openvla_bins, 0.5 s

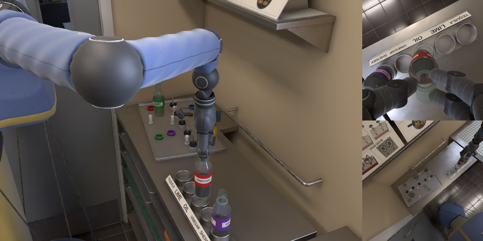R 73 102 1143, 2 85 53, 12 -52 84, 14, tips 0 -17 176, 15 18 177, -15 20 178. Base. Camera 919, 0 -86 -50

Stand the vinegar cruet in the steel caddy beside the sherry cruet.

142 165 102 129 135 131 0 128 128 128 128 128 128 128 128 128 128 128 128
